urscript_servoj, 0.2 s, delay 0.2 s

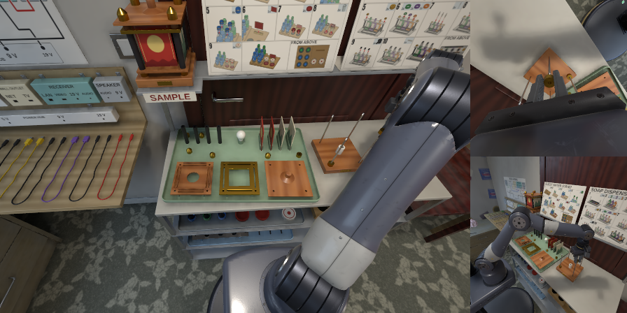R joints 43 45 52 0 83 75, 479 -386 211, 0 0 -100, -88 47 0, 21. Torso joints 493. Base. Camera 17 148 692, 62 -3 -78, -6 -100 0
servoj([0.7445, 0.7898, 0.9038, -0.0018, 1.4420, 1.3139])
rq_move(206)
set_torso([0.493])
set_base([0.000, 0.000, 0.0000])

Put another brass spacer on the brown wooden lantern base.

servoj([0.7484, 0.7969, 0.9146, 0.0041, 1.4297, 1.3085])
rq_move(211)
